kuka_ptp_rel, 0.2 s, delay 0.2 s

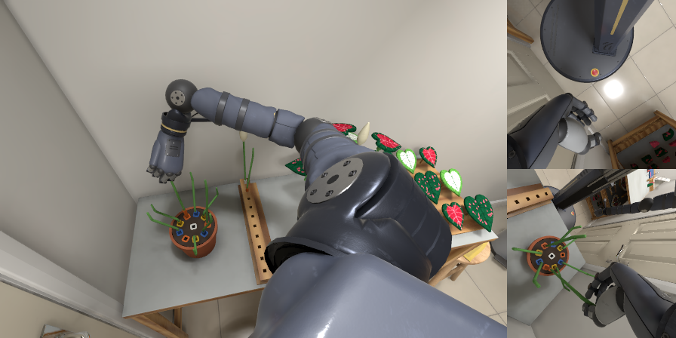R joints 37 53 -31 96 90 -85 -123, 531 -281 1139, 58 17 -80, -65 68 -33, 0, tips 13 27 123, 20 45 117, 5 37 96, -9 33 67, -20 34 63. L joints -7 9 -94 12 36 -13 16, -96 308 594, -61 52 -59, -40 44 80, 21, tips 15 -29 124, 21 -64 125, 4 -65 125, -12 -65 122, -28 -67 109. Torso joints 927. Base. Head -56 49. Camera 94 -65 1636, 37 -55 -75, -83 -56 0

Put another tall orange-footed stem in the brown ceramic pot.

R: PTP_REL {A1 -0.57, A2 -0.53, A3 -0.35, A4 -0.97, A5 -0.60, A6 0.75, A7 -0.97}
L: PTP_REL {A1 -0.01, A2 -0.05, A3 0.03, A4 -0.13, A5 0.15, A6 0.07, A7 -0.19}
L: GRIP(20.9)
